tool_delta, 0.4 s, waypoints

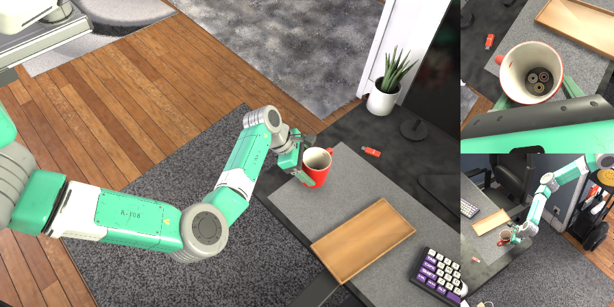R 190 875 579, 63 77 -13, -21 0 -98, 76. Base. Camera 947, -3 81 59, 100 4 0

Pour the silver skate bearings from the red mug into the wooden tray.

R504500496500500503490
